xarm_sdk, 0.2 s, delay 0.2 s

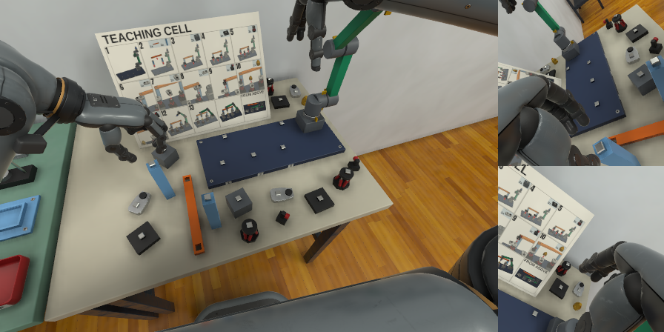R 544 -214 295, 0 0 -100, 100 0 0, 96, tips 17 -13 122, 29 106 124, 6 107 125, -18 107 121. L 443 133 177, 1 1 -100, -38 93 1, 36, tips 17 -21 123, 26 -73 124, 6 -74 124, -13 -40 66. Base. Head -11 54. Camera 122 -15 523, 57 -12 -81, -20 -98 0
right.set_servo_cartesian([543.8, -213.7, 294.9, -180.0, -0.1, 89.9])
right.set_gripper_position(850)
right.move_thumb(16.8, -12.7, 121.9)
right.move_index(29.1, 105.9, 123.5)
right.move_middle(5.6, 107.0, 124.6)
right.move_ring(-18.0, 106.8, 121.1)
left.set_servo_cartesian([442.9, 132.6, 177.0, 179.6, 0.8, -157.8])
left.set_gripper_position(315)
left.move_thumb(17.2, -21.5, 123.3)
left.move_index(26.0, -73.4, 124.4)
left.move_middle(5.6, -73.7, 124.2)
left.move_ring(-13.1, -40.4, 66.0)
base.move(0.0, 0.0, 0.0)
head.move(-11.4, 54.3)

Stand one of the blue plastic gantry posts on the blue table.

right.set_servo_cartesian([543.4, -213.4, 295.0, -180.0, -0.1, 89.9])
left.set_servo_cartesian([438.1, 131.4, 173.0, 179.6, 0.6, -159.3])
left.set_gripper_position(358)
left.move_thumb(17.3, -18.3, 123.4)
left.move_index(26.1, -74.5, 124.6)
left.move_middle(5.6, -75.4, 124.2)
left.move_ring(-13.1, -40.5, 67.2)
